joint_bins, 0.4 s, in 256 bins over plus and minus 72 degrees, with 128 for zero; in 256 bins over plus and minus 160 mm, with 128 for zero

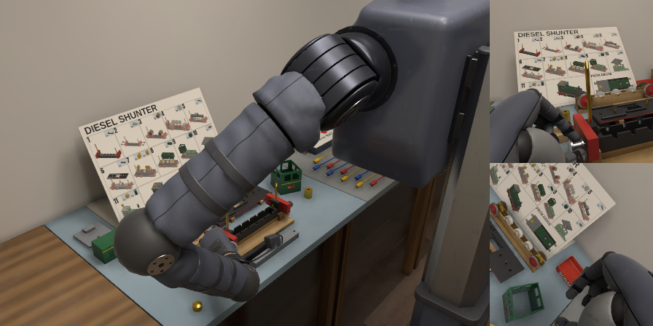R joints 34 82 -52 127 54 -47 33, 439 -300 261, 0 0 -100, 94 35 0, 13, tips 15 27 124, 15 67 126, 7 44 74, -10 40 66, -21 39 59. L joints 34 47 -112 97 -78 -59 169, 377 114 59, 41 -63 -66, -87 -4 -50, 2, tips 15 -33 124, 16 -57 126, 7 -44 68, -10 -42 60, -22 -40 55. Torso joints 819. Base. Camera -257 766 774, 58 -66 -48, -75 -66 0

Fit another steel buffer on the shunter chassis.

128 128 128 128 128 128 128 34 128 128 128 128 128 128 128 128 128 128 128 128 128 128 128 128 128 128 128 128 128 128 1 128 128 128 128 128 128 128 128 128 128 128 128 128 128 128 128 128 128 128
